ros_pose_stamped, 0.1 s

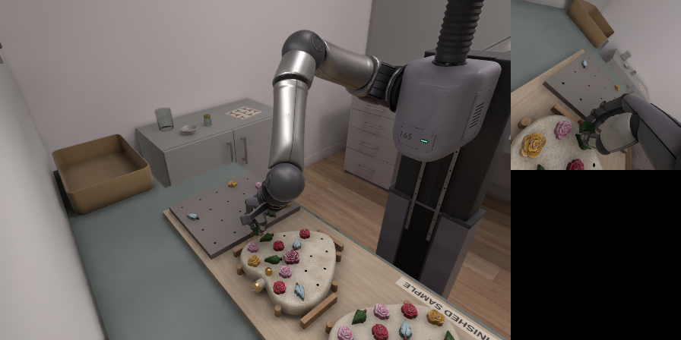R 505 -131 97, 0 0 -100, -14 -99 0, 13, tips 12 26 104, 20 52 105, 6 51 104, -9 36 47. Base. Camera 808 309 569, -49 -71 -51, -81 59 -5
pose: {position: {x: 0.5053, y: -0.1314, z: 0.0973}, orientation: {x: -0.998, y: 0.070, z: 0.001, w: 0.001}}
gripper: {position: 0.0127}
thumb: {thumb_x: 0.0123, thumb_y: 0.0264, thumb_z: 0.1039}
index: {index_x: 0.0198, index_y: 0.0522, index_z: 0.1054}
middle: {middle_x: 0.0055, middle_y: 0.0511, middle_z: 0.1042}
ring: {ring_x: -0.0091, ring_y: 0.0361, ring_z: 0.0466}
base: {forward: 0.0000, left: 0.0000, turn_left: 0.000}

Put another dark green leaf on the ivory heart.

pose: {position: {x: 0.5012, y: -0.1116, z: 0.0976}, orientation: {x: -0.985, y: 0.174, z: 0.001, w: 0.002}}
gripper: {position: 0.0000}
thumb: {thumb_x: 0.0134, thumb_y: 0.0338, thumb_z: 0.1020}
index: {index_x: 0.0188, index_y: 0.0456, index_z: 0.1034}
middle: {middle_x: 0.0054, middle_y: 0.0485, middle_z: 0.1033}
ring: {ring_x: -0.0091, ring_y: 0.0361, ring_z: 0.0465}
base: {forward: 0.0002, left: 0.0000, turn_left: 0.000}
